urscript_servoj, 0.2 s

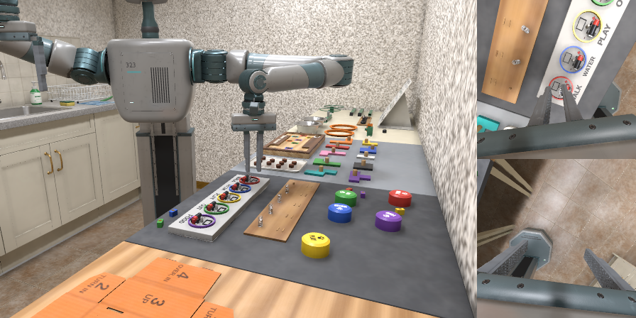R joints 128 56 -100 124 -61 97 -112, 441 -279 316, 0 0 -100, 0 -100 0, 128. L joints 84 78 -91 141 -97 87 -109, 378 366 66, 1 0 -100, 12 -99 0, 23. Torso joints 697. Base. Camera 1416 322 387, -96 0 -27, 0 100 0
servoj([2.2268, 0.9758, -1.7372, 2.1561, -1.0578, 1.6866, -1.9615]) # right
rq_move(0) # right
servoj([1.4651, 1.3535, -1.5866, 2.4562, -1.6874, 1.5114, -1.9101]) # left
rq_move(210) # left
set_torso([0.697])
set_base([0.000, 0.000, 0.0000])

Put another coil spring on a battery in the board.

servoj([1.4813, 1.4030, -1.5591, 2.3280, -1.6429, 1.5229, -2.0902]) # left
set_base([0.000, 0.000, -0.0004])
